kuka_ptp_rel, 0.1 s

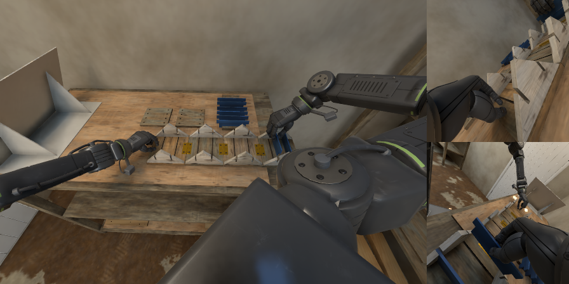R joints 68 125 -91 112 137 -64 -88, 220 -475 97, -3 6 -100, 54 84 4, 0, tips 13 33 104, 17 46 105, 4 44 104, -11 41 102, -24 42 92. L joints 92 4 -127 74 45 11 53, 535 -162 37, 10 -41 -91, -22 88 -42, 0, tips 13 -30 104, 13 -49 105, 5 -37 62, -8 -34 56, -18 -33 50. Torso joints 721. Base. Head -44 50. Camera 105 -56 526, 46 -44 -77, -70 -72 0

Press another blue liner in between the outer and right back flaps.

R: PTP_REL {A1 0.02, A2 -0.12, A3 -0.22, A4 -0.06, A5 -0.03, A6 0.17, A7 -0.11}
R: GRIP(0.1)
L: GRIP(11.9)
